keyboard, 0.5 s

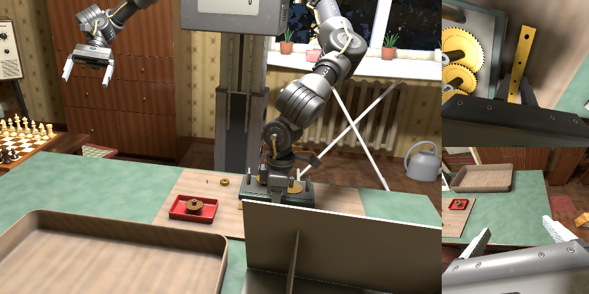R -408 282 1080, -7 60 -80, -99 -13 0, 110. L 152 514 757, 0 100 0, -19 0 -98, 22. Base. Camera 539, 1 42 91, 100 -3 0

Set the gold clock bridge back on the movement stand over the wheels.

L> d7 r83 w38 x10
